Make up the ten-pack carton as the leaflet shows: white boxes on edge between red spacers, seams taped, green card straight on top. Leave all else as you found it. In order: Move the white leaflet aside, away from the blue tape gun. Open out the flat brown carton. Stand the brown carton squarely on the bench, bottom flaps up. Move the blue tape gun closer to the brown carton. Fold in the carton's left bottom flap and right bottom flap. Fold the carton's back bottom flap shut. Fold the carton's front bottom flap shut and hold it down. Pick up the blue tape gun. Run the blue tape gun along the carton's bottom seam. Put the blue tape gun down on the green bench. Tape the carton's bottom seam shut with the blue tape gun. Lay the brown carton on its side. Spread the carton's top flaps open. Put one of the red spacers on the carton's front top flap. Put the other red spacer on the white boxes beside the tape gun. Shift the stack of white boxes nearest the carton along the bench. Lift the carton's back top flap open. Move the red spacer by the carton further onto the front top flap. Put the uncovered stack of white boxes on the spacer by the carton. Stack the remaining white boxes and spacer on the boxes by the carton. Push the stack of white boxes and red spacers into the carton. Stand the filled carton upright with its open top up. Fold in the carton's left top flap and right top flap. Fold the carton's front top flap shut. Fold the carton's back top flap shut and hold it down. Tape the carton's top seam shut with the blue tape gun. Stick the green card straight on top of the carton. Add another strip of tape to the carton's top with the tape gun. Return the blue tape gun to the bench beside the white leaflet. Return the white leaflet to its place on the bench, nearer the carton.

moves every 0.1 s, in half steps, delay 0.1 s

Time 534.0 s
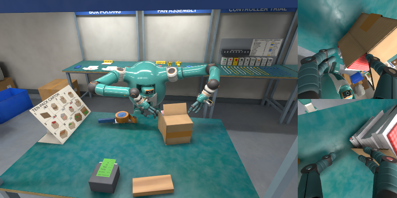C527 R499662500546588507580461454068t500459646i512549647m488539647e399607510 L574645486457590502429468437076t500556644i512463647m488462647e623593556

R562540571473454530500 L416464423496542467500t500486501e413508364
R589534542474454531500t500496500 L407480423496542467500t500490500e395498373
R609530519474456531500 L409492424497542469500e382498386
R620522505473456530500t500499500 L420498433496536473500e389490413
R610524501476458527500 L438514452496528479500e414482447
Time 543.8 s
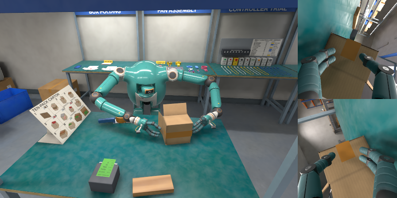C527 R511666459589525461488594532059t500461646i512538646m488538646e395632516 L575669468417523449496406465059t500539646i512463647m488462647e627620563

R534502497 L470498493
R544502496499498501500 L462496490500502503500
R542500497 L462496490
R537500503 L465498496499502501500
R534500509 L469498500t500501500m500501500
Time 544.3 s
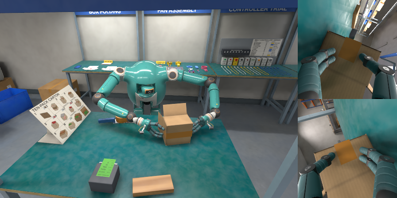C527 R516666457588525461487594532060t500460645i512538646m488537646e401633514 L570669466417521449498406465059t500538645i512463647m488461647e626622562

R528498509t500501501m500500502 L475498500
R524498510m500501502 L477498500499504501500m500502501
R523498509 L480498500
Rm500501502 L480498500t500501501
Rt500502501 Lm500503501
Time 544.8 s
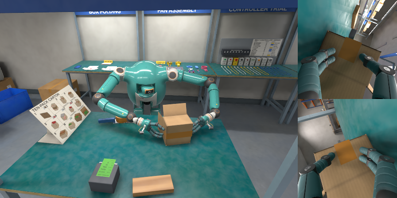C527 R516666457589525461487594532060t500460645i512538646m488537646e401633514 L570669466417521449498406465059t500538645i512463647m488461646e626622562

Rm500501503 Lt500502501
Lm500503501
Lt500502501
R524498507m500502502 L480496500
R524488507507498499500t500502500 L480486500507504501500t500502502
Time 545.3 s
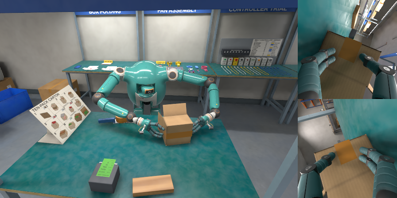C527 R516666457589526461487594532059t500461646i512538646m488537647e401632514 L570669466417521449498406465060t500539645i512463647m488462646e626622562

R524478510516498502500 L480476500516504504500m500503501
R523472514521498502500 L480472500520504506500
R521470519523498500500 L479472501523504506500m500505501
R520472520524498499500t500497501m500497500 L475472503525504506500
R518474524525498500500t500495501m500496500 L473476504525504506500t500505500m500506501
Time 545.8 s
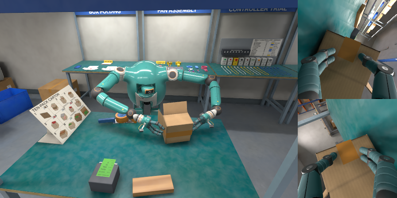C527 R516662458587534465485587547057t500465645i512538646m488542648e402619510 L570664467416527454500413450058t500536646i512463647m488460647e627616561

R517474528527500502500m500495499 L475478506527506507500t500506500
R515476530528500500500t500494501m500494499 L472480508528506506500m500507501
R514480531531502500500t500494500m500494499 L469482508531506506500t500506500
R513482535534502500500t500494501m500494500 L467484510531508506500m500506500
R512484538534502500500m500494500 L467486513531510506500
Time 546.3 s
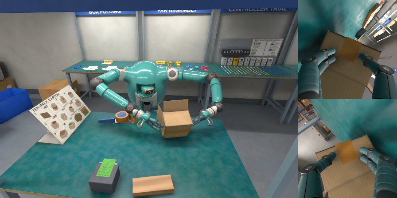C527 R514658463585545471485571569059t500462645i512538646m488539646e404600509 L568660469413535465500430429059t500539645i512463647m488462647e626610558

R510486541534504500500t500495501 L466490514531510506500
R508488542535506499500 L465494515533510504500
R508490542535506499500 L463496517534510503500
R508494542535504499500t500497500 L463500517534512503500t500502501m500503501
R507496544535506496500t500498500m500497501 L462504518534512503500t500501501
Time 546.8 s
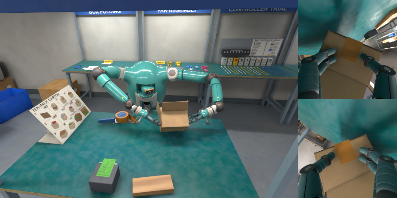C527 R510658471582554481491546588060t500459646i512538646m488536646e409582511 L564659473410541483496455411061t500541645i512463647m488464646e624609553

R505500542535506496500m500498501 L462506518534512500500m500502501
R505502540535506496500t500499500 L460508520534512500500t500500501m500501502
R507504538535506496500t500500501 L462510518534510500500t500499501m500500502
R507508535534506495500m500499501 L463514517534510500500
R508510531531506495500 L463516517533510499500t500499500m500499501
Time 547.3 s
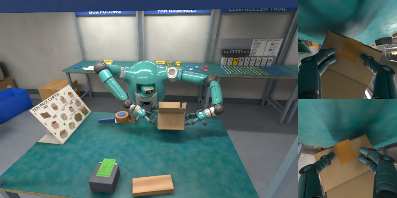C527 R506661482581558494499512599060t500460646i512538646m488536646e415573513 L560663478410543506488488401060t500540646i512463647m488464647e620613545

R508512528533506493500t500500501m500499502 L465518515533510499500t500499500
R510512527533504493500 L467520515531508500500t500499500
R511514523530504493500t500500501 L469522514530508499500t500499500m500500501
R513516518528504495500t500501500m500499501 L470522513528508497500m500500501
R513518513528502495500 L470524510527506499500t500499500
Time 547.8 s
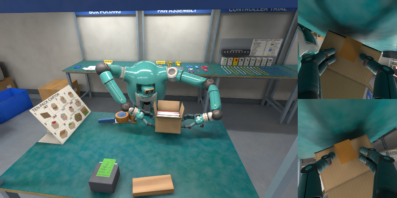C527 R503666488583556504504486599059t500461646i512538646m488537647e417574512 L557668481412541522483514403060t500539646i512463647m488463647e616617539

R515518510525502494500 L473524510524504499500m500500501
R516520507524502493500m500499500 L474524508524504499500m500500501
R516520504521502493500 L476526507524504499500
R517522503520502494500 L477530506521504499500
R518514502513502496500 L479522504m500499501
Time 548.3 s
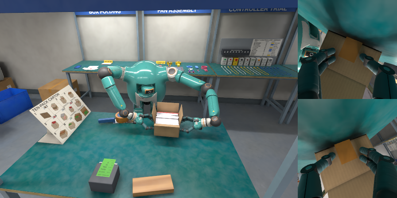C527 R502674490585551515505464593059t500461646i512538646m488538647e421581508 L556675483413537532482536409060t500539645i512463647m488463647e611623533

R520504500 L479510504504502501500t500499501
R520498500503500497500t500499500 L480506506
hold
Lm500501501
Rm500497500
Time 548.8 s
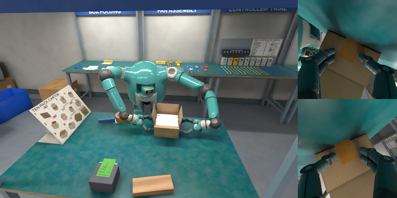C527 R502676491585550517504461592059t500462645i512538646m488539647e422584507 L555677483413537533482539410059t500537645i512463647m488461647e609626532

R517496500t500494500i500503500m500500501 Lt500504501i500497500m500499501
R510492501t500493501 L489498503t500506500i500496499m500499500
R499490501t500493501i500503500 L499494501t500507500m500498500
R487488501t500494501m500502501e477500503 L510492499t500507500
R480492503m500502499e466500505 L518492499i500499500
R483496503t500501500e476500504 L516496499t500500501
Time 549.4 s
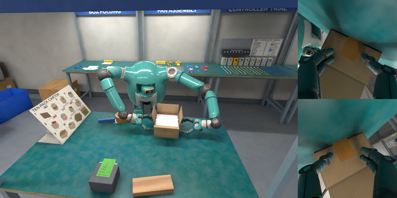C527 R500674491585549517504461592067t500455646i512540646m488540648e420584508 L557676483413536534481540410068t500544645i512459646m488459647e609625531

Rt500503499e496498501 Lt500498500
Rt500503500m500501500
hold
R499494499 L500498500
R490464501e473478513 L500474500
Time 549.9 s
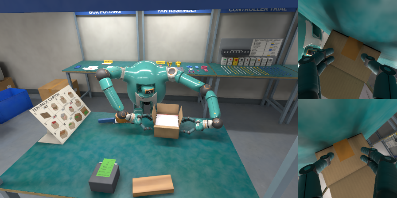C527 R499673491585549517504460592066t500458646i512541646m488541647e417583508 L558676483413536535481540410067t500542646i512459646m488459647e609625531

R479426504e442454529 L500450500
R475406506e436446538 L500458500
R477404506e442450541
R486404503e450454541
R490404501e456458541 L500500500
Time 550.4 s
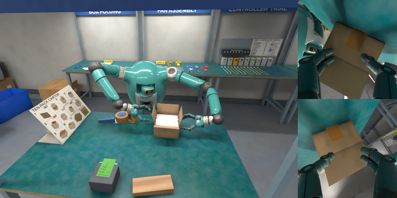C527 R494652492585549517505460592066t500458646i512541646m488541647e404573516 L558669483413536535481540410067t500542646i512459646m488459647e610621532

R500402500e466466537
R513404499e476472530
R525408497e489478520
R534414495e499482513
R524448496e501494504
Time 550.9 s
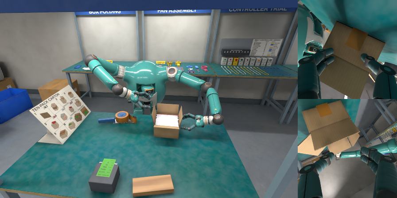C527 R497626492585549517505461592066t500458646i512541646m488541647e396563525 L558668483413536534481540410067t500542646i512459646m488459647e610621532

R510480499
hold
hold
hold
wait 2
B499503498
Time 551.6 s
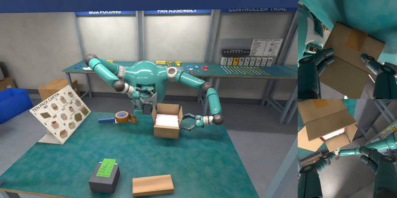C527 R499621492585549517504460592066t500458646i512541646m488541647e396562526 L558669483413536535481540410067t500542646i512459646m488459647e611621532

B497507496
B495511494
B494514492
B493517489
B492520487
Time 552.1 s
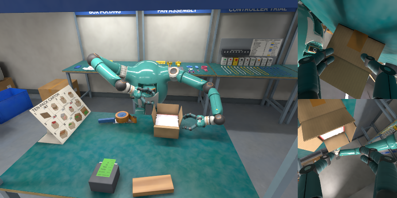C527 R502621494586549515506460592066t500458646i512541646m488541647e399563529 L561668483414536536479540411067t500542646i512459646m488459647e614621532

B490524486
B489527485
B488529483
B487531481
B487533480
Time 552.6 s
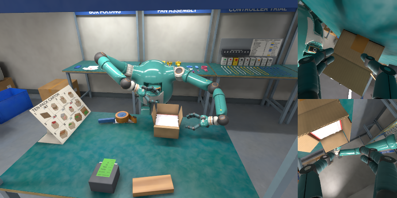C527 R510621499587549509513460591066t500458646i512541646m488541647e411563542 L569669485417536542473540412067t500542646i512459646m488459647e625621530

B486535479
B485536478
B485537478
B485538478
B485538477
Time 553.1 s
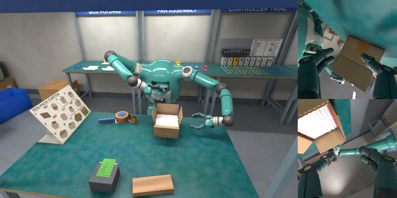C527 R521621505587549503519460590066t500458646i512541646m488541647e424563554 L578668486420536548466540415067t500542646i512459646m488459647e636621527

B485538477
B485538477
B485537478
B485535479
B486534480
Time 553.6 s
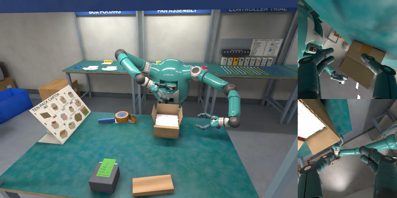C527 R535621511587549494528460587066t500458646i512541646m488541647e444563570 L590669486425536556458540418067t500542646i512459646m488459647e653621521

B487532480
B487531481
B488528483
B489526485
B491523487
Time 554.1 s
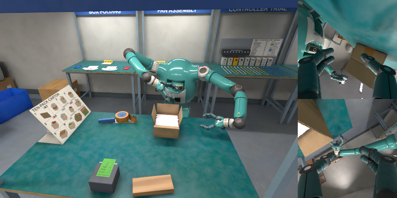C527 R544621514586549489534460585066t500458646i512541646m488541647e456563578 L597669486429536560453540421067t500542646i512459646m488459647e662621517

B492520488
B493516490
B495513492
B496509495
B497505497
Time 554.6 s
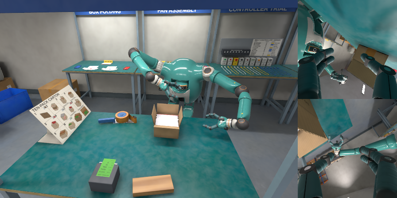C527 R550621515586549485537460584066t500458646i512541646m488541647e465563583 L602668486431536563450540423067t500542646i512459646m488459647e668621514

hold
hold
hold
hold
hold
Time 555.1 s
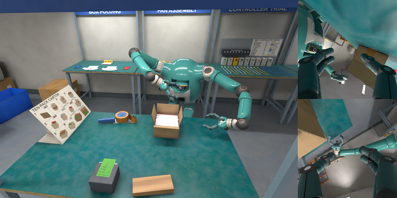C527 R550621516586549485537460584066t500458646i512541646m488541647e466562584 L602669486431536563450540423067t500542646i512459646m488459647e669621513

hold
hold
R500502500e494508500 L500502500
R501510501e467552498 L500510500e504534507
R500520500e448596498 L500520500e508562511
R499518499e451606498 L500518500e507562510
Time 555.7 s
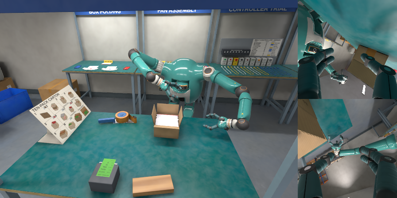C527 R550623516586549485537460584066t500458646i512541646m488541647e460574584 L602670486431536563450540423067t500542646i512459646m488459647e670628515

R500502500e465582498 Le503542509
R499494501e483542500
hold
L500500500
hold
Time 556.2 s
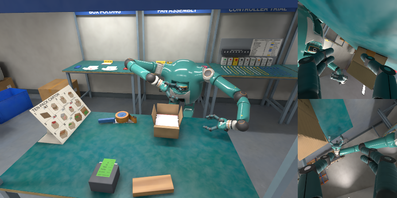C527 R550624516586549485537461584066t500458646i512541646m488541647e456584584 L602671486431536563450540423067t500542646i512459646m488459647e670633516

R494502497504502499500t500505500i500495500m500495500 L492496497496498499500t500495500i500505500m500505500
R473502490523516497500t500512500i500488500m500488500 L458480486483492489500t500488500i500512500m500512500
R451504484540528495500i500488500m500488500 L422464473469484480500t500488500i500512500
R441504483545532495500t500512500i500488500m500488500 L407456468462480476500t500488500i500512500m500512500
R444506483547532493500t500513500i500488500m500488500 L407458468462480476500t500488500i500512500m500513500
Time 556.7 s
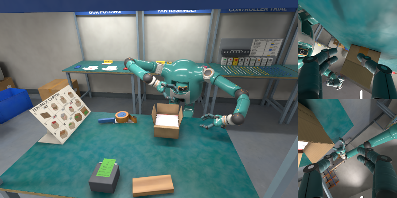C527 R543625513585550483547444568045t500468646i512530647m488531647e455584586 L591666481431552551460531414046t500532646i512469647m488469647e670629515

R445504481547534493500t500513500i500488500m500488500 L407456468463480477500t500488500i500512500m500513500
R445504481548532495500t500506500i500492500 L407458468463480477500t500489500i500512500m500512500
R445504481547532496500t500505498i500497499m500496499 L407458468463480477500t500496499i500503500m500504499
R444506480545532495500t500504500i500496500m500496500 L417464473468482479500t500491497i500507498m500507497
R442504481547532493500t500503499i500499499m500498499 L451478484479488487500t500497499i500502499m500503499
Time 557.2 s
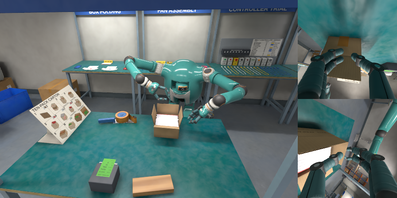C527 R527626508582554480557420520019t500482645i512518646m488518646e454580588 L565655471440578516481505402018t500518645i512482647m488484647e661616508

R442506481547534493500t500505499i500496499m500496499 L486494494t500493498i500506499m500506499
R445506481545534495500t500501500i500499500m500499500 L501500499t500502501i500500501m500499501
R448506481547532496500t500503499i500498500m500497500 Lt500498500i500502500m500501500
R446510480548532495500t500499501i500499501m500499501e514492483 L500500500t500503502i500499501m500498501
R446514480547534493500t500502500i500499500m500499500e516492482
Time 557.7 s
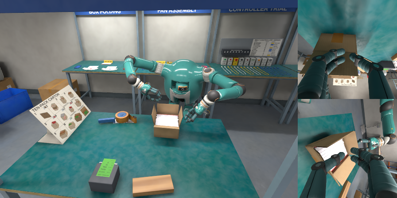C527 R510628502579558480548422460012t500486645i512515646m488515646e457578586 L561653470442581509485500401010t500513644i512486646m488487646e656613506

R451518481545532495500t500498501i500501501
R451522481545532495500i500499500
R452530480545532495500 Lm500499500
R455538480548534495500i500499500
R465542479548534495500
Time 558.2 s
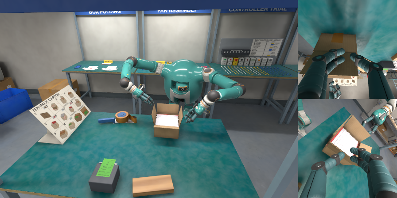C527 R497634497576562482527444422013t500484645i512515646m488514646e460580581 L561653470442581509484500401013t500515646i512486647m488486646e656613506

R472544477547532493500
R482548476545532495500
R493550473545534495500
R506550472545534495500
R511544475542530495500
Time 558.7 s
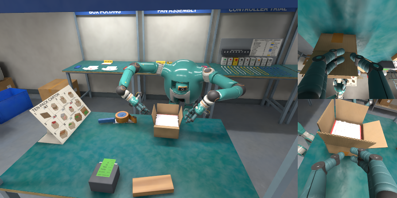C527 R492647491575564487496484401013t500484646i512514647m488514646e466589569 L561653470442581509484500401013t500515646i512486647m488485646e656614506

R509526486525518497500
hold
hold
R500500500
R504500499500500500500 L497500500
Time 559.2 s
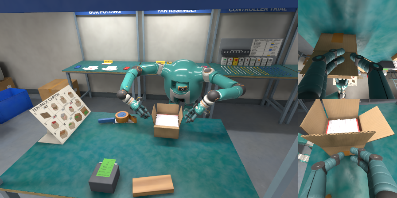C527 R493652488575565489485500401013t500484646i512514647m488514646e470595564 L561653470442581509484500401013t500515646i512486647m488485646e656613506

R516498499 L486496500
R524496499501502499500 L475492500500502500500
R528496497 L472492500
R527494496500502500500 L473494501501502499500
R516496499 L484494501
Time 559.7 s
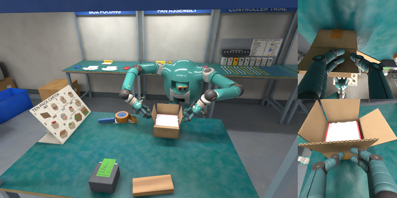C527 R499651487575565488484501401013t500484646i512514646m488514646e471592564 L556652470443581510483500401013t500515646i512486647m488485646e652613505

R506498500
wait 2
R503500500i500501500
R507500499 L496500501
R510498499 L490498501500500497500
R513498499500500497500 L487498501501500496500m500500501
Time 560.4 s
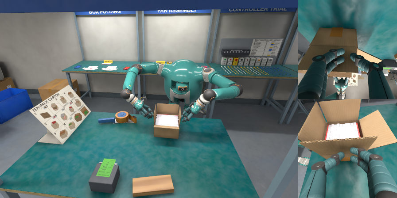C527 R501651487575565488483501401013t500484646i512514646m488514646e471591564 L554651470443582510483501401013t500515646i512486647m488485646e649613504

R513498499i500501501 L486498503501500496500
R511498497 L487498504501500496500
R511498497 L489496503501500496500
R513498499 L489496503501500496500
L490498501
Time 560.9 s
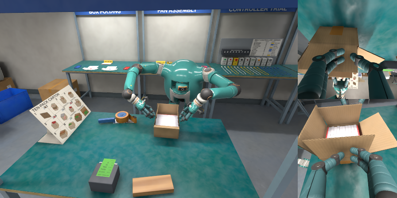C527 R504650487576564488483501401013t500484646i512514646m488514646e471590564 L551651470446584511483502402013t500515646i512486647m488486647e645612503

R503500500
Lm500499500
hold
R503502500 L496500501
R517500497500500497500 L484502504501500493500
R534500495499500496500 L469502505503500483500m500499500
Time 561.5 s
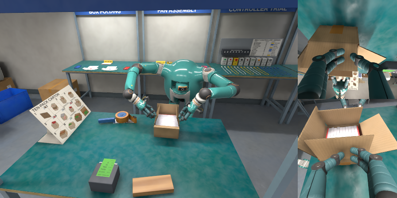C527 R505650487576564488483501401013t500484646i512515647m488514646e472590564 L550651471448585512483503402013t500515646i512486647m488486647e644612503

R542500492499500496500 L460504505504502479500
R542500492500500494500e516496490 L459508507504502482500
R541506493500500494500 L459516507504502482500
R541514493499500496500m500501501 L460520505504502479500m500498501
R533524496500500494500i500499500 L459524507504502479500t500501500
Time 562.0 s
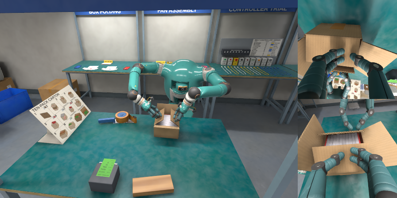C527 R515650485579560487483501401012t500484645i512515647m488512645e474589562 L541653472464592516482511402012t500514645i512486647m488485646e627608501

R523530497500500494500m500504503 L459528507506502480500m500500501
R517536497500500494500 L462532507504502482500t500502501m500501500
R513536499499498496500m500505503 L469532505503504483500t500503501m500501500
R506526500 L480524503503502489500t500504501
R503512500
